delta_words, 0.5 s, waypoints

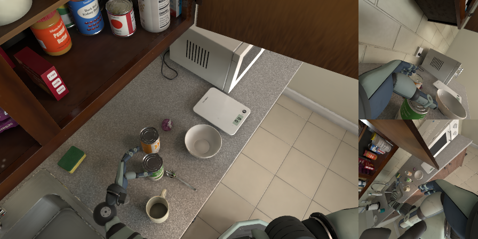R 549 300 274, -82 23 -52, -20 75 64, 81, tips 13 -10 103, 18 89 104, 3 90 105, -11 90 102. L -107 844 316, 84 19 51, 50 10 -86, 81, tips 12 11 103, 18 -89 104, 3 -90 106, -11 -90 102. Camera 1020, 2 87 49, 100 -2 0

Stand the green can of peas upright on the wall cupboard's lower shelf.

R right 0 L left 14 down 28 near 4 tipnear 8 cw 1 tipleft 4t500500500i500500500m500500500r500500500
